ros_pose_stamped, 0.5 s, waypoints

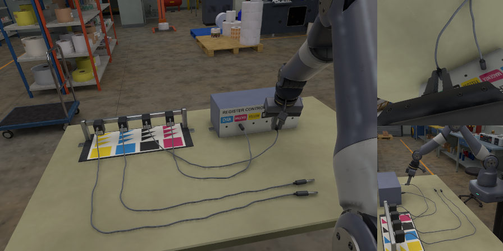R 628 -160 78, 30 -7 -95, 24 97 1, 12. Base. Camera -51 247 545, 85 -11 -52, -16 -99 -5
pose: {position: {x: 0.6276, y: -0.1603, z: 0.0776}, orientation: {x: 0.119, y: 0.980, z: -0.016, w: 0.156}}
gripper: {position: 0.0122}
base: {forward: 0.0000, left: 0.0000, turn_left: 0.000}

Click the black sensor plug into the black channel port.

pose: {position: {x: 0.6402, y: -0.1624, z: 0.0614}, orientation: {x: 0.000, y: 0.987, z: 0.005, w: 0.160}}
gripper: {position: 0.0005}
base: {forward: 0.0000, left: 0.0003, turn_left: 0.000}
